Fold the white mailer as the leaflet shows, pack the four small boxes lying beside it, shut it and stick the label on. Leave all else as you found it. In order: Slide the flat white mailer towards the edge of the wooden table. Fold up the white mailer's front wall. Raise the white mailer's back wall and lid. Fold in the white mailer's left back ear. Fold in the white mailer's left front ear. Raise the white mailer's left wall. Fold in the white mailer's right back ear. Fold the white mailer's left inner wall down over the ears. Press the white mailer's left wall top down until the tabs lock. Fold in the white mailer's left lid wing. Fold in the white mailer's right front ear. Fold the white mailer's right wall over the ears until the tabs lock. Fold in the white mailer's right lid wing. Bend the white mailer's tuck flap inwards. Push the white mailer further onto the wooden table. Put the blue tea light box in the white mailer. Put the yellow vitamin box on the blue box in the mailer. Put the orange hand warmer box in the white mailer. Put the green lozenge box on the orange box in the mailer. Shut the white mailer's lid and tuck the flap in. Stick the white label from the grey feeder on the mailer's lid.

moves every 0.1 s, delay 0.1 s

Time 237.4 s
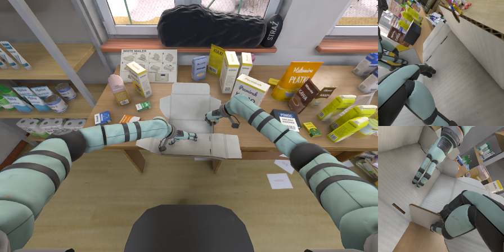C553 R531645361503599516402500519000t512529604i517537604m503541604e588594291 L496659343499599514402502481080t513527592i518395594m503394594e419586298 E500548

R500504483507500499500
R500507483506500498500
R501510484506500498500
R501511488504500499500
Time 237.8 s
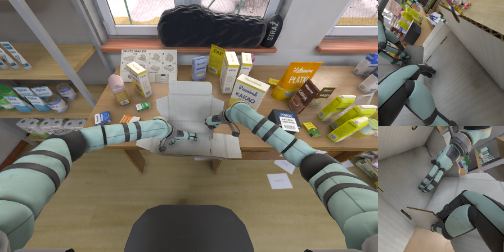C553 R531644355505596528402500519000t511529604i517537604m503541603e595597285 L496659343499599515402502481080t512527592i517395594m503394594e419586298 E500548

R501510494501500500500
hold
hold
hold
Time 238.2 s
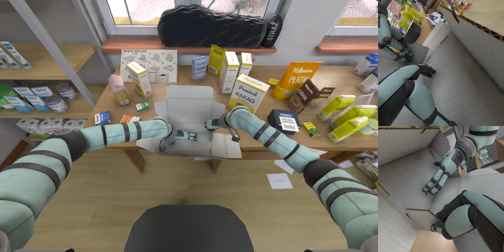C553 R530645353506595532402500518000t511530604i517538604m503541603e597599282 L496659344499599515402502481080t512527593i517395594m503394594e419586298 E500548

R502509499
R502510497t507536479i496477484
R502511497
R502511497
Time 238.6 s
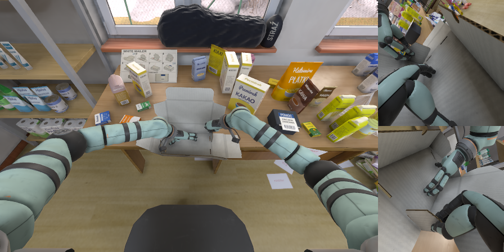C553 R530646351506595532402500518000t511530604i518538604m503541603e597599281 L496659344499599515402502481080t512527593i517395594m503394594e419586298 E500548

hold
Lt501486508i500511506
R502508502
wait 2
L499513501t501488507i500510505m501507503e505515492
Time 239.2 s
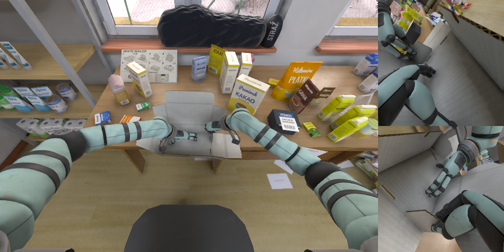C553 R530646350506595532402500518000t511530604i518538604m503541603e598600280 L496659344499599515402502481080t512527593i517395594m503394594e419586298 E500548

Le506529483
Lt501489507i501509505m501506503e508534478
Le512535476
Le516533476
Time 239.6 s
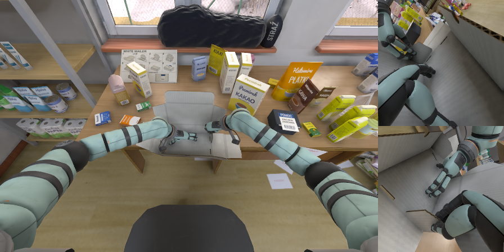C553 R531646350506595532402500518000t511530604i518538604m503541603e598600280 L496659343499599514402502481080t512527592i517395594m502394594e419595292 E500548

Lt501489506i501509504e520531476
Le524530476
Lt501490506i501508504m501505503e528527476
Lt501488507i501509505e527521480
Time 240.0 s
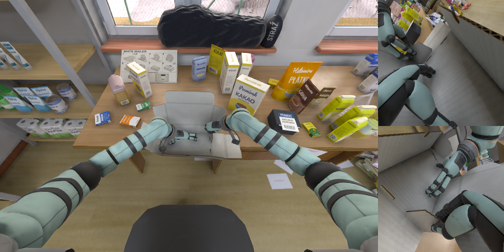C553 R530646350506595532402500518000t511530604i518538604m503541603e598600280 L496660344499599514402502481080t512528592i517396594m502394594e426608282 E500548

Lt501485509i501511506m501507504
Lt501484509
R502508502
L498513502t501486508
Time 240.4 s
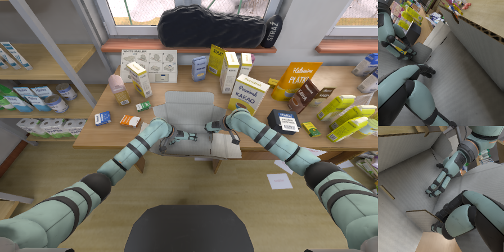C553 R530646350506595532402500518000t511530604i518538604m503541603e598600280 L496660343499599515402502481080t511527593i516396594m502394594e432613277 E500548

Li501510505m501506503
L497509502499500501500t501488507i501508505m501505503
L497503502499501498500t501494504i501504502m501502502
L497496502500501497500t501500500i501498498m501499499
L498487502i501497498m501498499
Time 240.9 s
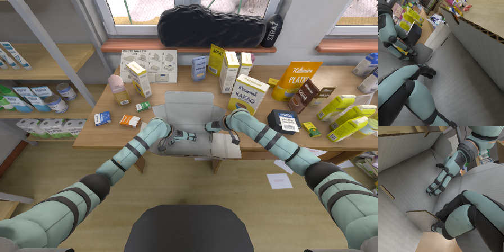C553 R530646350505595532402500518000t511530604i518538604m503541603e598600280 L495659343501599514402504482080t512527593i517398596m503397596e431613276 E500548

L499472501t501500500e495497502
L500456501e493493507
L500448501e490488513
L500446500e490485516
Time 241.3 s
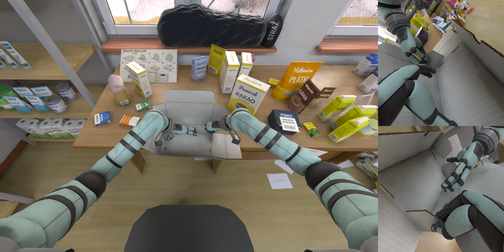C553 R530646350506595531402500518000t511530604i518538604m503541603e598600279 L495644343502599515402505482080t513527593i518395594m503394595e428611277 E500548

L488456499499499500500t500495504i500506505m500505505e485487511
L471472498497497500500t500489507i500512508m500511508
L458483497496496499500i500513508m500512508
L451489496495496499500t500492505i500507504m500506504
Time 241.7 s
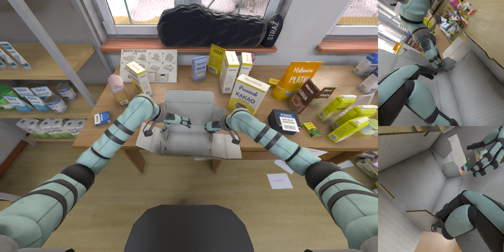C553 R530646350505595531402500518000t510530604i518538604m503541603e598600279 L486628342502599513402505479080t513521598i518402599m503401600e420606281 E500548

L448492495495496499500t500495503i500504503m500505503
L447493495495495499500e467492483
L447494495495495499500t500499500i500505502m500505502e470491482
L448494496495495499500t500503499i500502500m500501500e472489482
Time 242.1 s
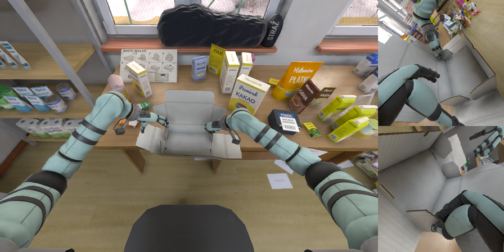C553 R530646350506595531402500518000t511530604i518538604m503541603e598600279 L463624339503600506404505472080t513514602i518407603m504407604e405602274 E500548

L448497497497493498500t500499501e475492479
L448502497499492497500i500498499e478496474
L448506497501491495500e483500472
L448509498502489494500e488503471
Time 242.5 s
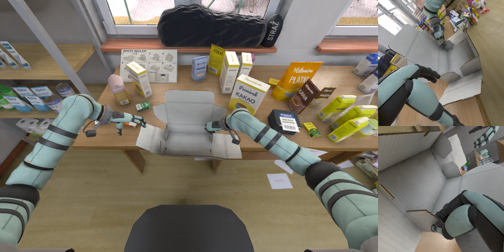C553 R530646350506595531402500518000t511530604i518538604m503541603e598600279 L439624338508600504408509461080t513514602i518409603m504408604e393599264 E500548

L455515499503489494500e495508473
L467524498503489495500e503514476
L482535498503490496500
L497545498503491496500
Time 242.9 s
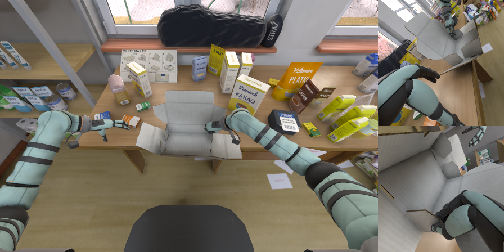C553 R531646350506595531402500518000t511530604i518538604m503541603e598600279 L422632337516598510417519447080t513513602i518408603m504408604e391602252 E500548

L512543498502494497500
L524533498501496499500
L530520498500496499500
L532508497500496499500
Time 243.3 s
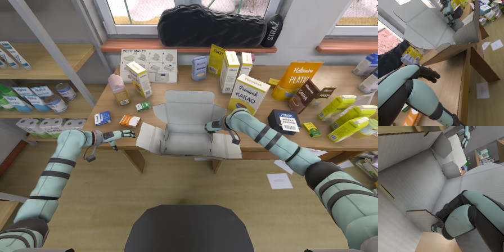C553 R531646350506595531402500518000t511530604i518538604m503541603e598600279 L428649336520597514423524441080t513513602i518408603m504408604e400612246 E500548

L530494496499492498500e514511490
L527481496498488497500e511509488
L525477495497486496500e509507488
L524477495497485495500e511507489
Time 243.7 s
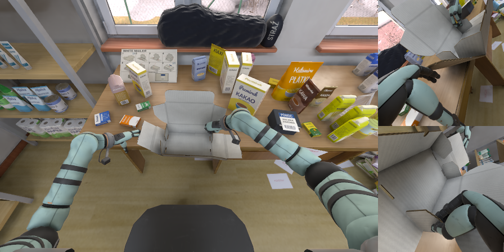C553 R530646350506595531402500518000t511530604i518538604m503541603e598600279 L440645334521597515434525430080t513513602i518408603m504408604e406616242 E500548

L522482495497484494500e516509490
L520487496497483494500
L519491497496483493500
L520492497496484493500
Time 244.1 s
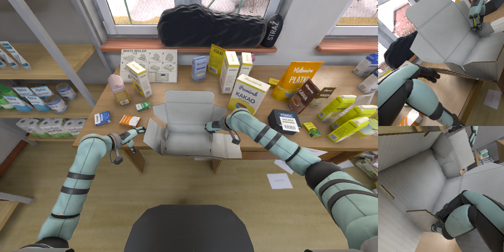C553 R530646350506595531402500518000t511530604i518538604m503541603e598600279 L449638332525595517456527414080t513513602i517408603m504408604e413620237 E500548

L520494497498484493500
L519495497499483493500
L518495498499483493500i501500500e527506488
L518496499500483492500e518503488
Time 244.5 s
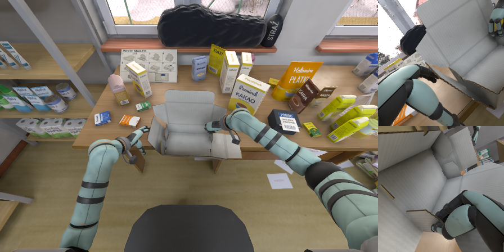C553 R530646350506595531402500518000t511530604i518538604m503541603e598600280 L458636330532593521483527405080t513513602i517409603m504408604e426625232 E500548

L518497500502484492500e516502488
L519498499502484493500e519502489
L520498499503485495500e520502489
L521499500506489498500e519501488
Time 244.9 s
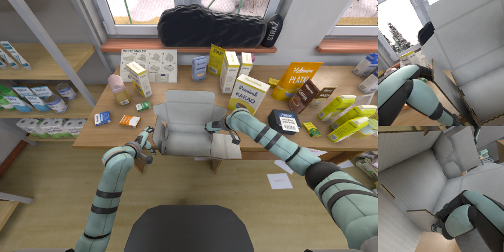C553 R530646350506595531402500518000t511530604i518538604m503541603e598600280 L466634330535588532511530405080t513513602i518409603m504408604e435626227 E500548

L516499501506494500500i501499500e514500491
L507500501503498500500e505500495
Le500500499
hold
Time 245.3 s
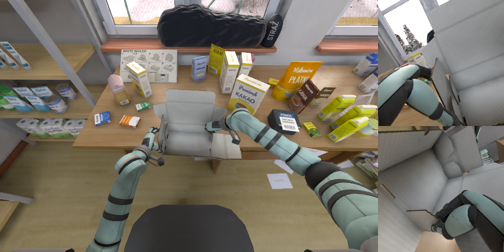C553 R530646350506595531402500518000t511530604i518538604m503541603e598600280 L471634330533585540519536409080t513513602i518408603m504408604e440626224 E500548

hold
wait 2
L499499500
hold
hold
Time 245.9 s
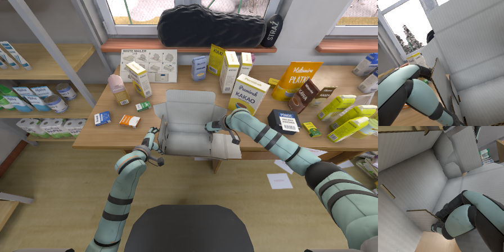C553 R530646350506595531402500518000t511530604i518538604m503541603e598600280 L471634330533585540519536409080t513513602i518408603m504408604e440626223 E500548

hold
L500500500t500506496i500494497m500495497e493500501
L500501499500502500500i500493496e487499502
L500501499499503500500t500505497i500493496e485499503
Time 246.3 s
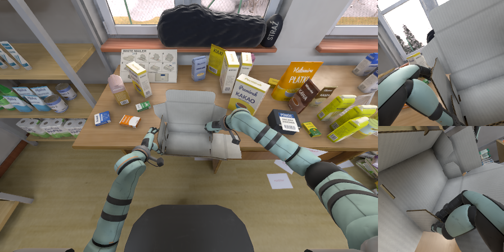C553 R530646350506595531402500518000t511530604i518538604m503541603e598600280 L471634329534585540519536408080t513515601i518406602m504406603e439626223 E500548

L499500500499502500500i500495497m500498499e485499504
L499500500499502500500e485499504
L500501500500502500500e486498502
L501504501506500501500i501500500e488498496
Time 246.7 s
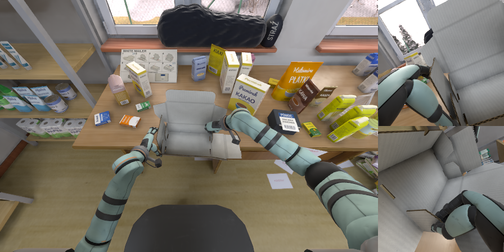C553 R530646350506595531402500518000t511530604i518538604m503541603e598600280 L470635329535586538515535408080t513518599i517400598m503403601e432626225 E500548

L502506502512499502500e492498491
L504506502514498503500i501501501e500499488
L504506503514496503500i501502501e510500488
L505506504513494503500e522501487
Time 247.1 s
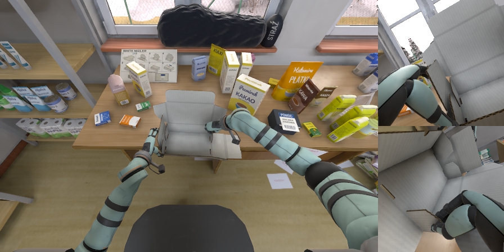C553 R531646350506595531402500518000t511530604i518538604m503541603e598600280 L471637330531579553516551415080t513519599i517400599m503403601e430625222 E500548

L505505504513493503500i501502501e534501486
L505504504513492504500i501502501e546499485
L505504504511493504500e546496488
L502500502501499501500i501501500e496500502
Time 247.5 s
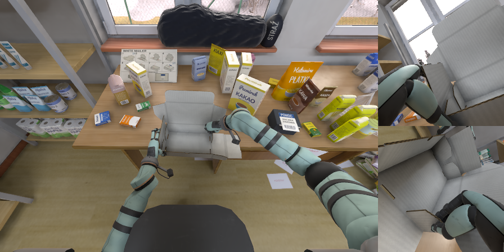C553 R530646350506595531402500518000t511530604i518538604m503541603e598600280 L473639332521568570522567429080t512520599i518403600m503403601e444625215 E500548

L498496499490506498500t500498501
L495494498486509497500
L496494498487509497500t500497502i500503502m500503502
L498494499491506498500t500495502i500504502m500505503
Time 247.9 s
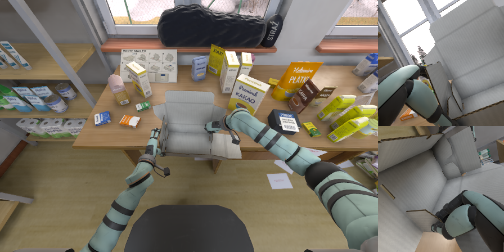C553 R531646350506595531402500518000t511530604i518538604m503541603e598600279 L472638330528576559518557419080t512518599i518404600m503403601e432625220 E500548

L499494501494502499500i500504503m500505503
L500494502495500499500t500494503i500505503m500505503
L499495502496500499500t500502499i500505503m500504502
L498496502496500499500t501496501i500506502m500503500
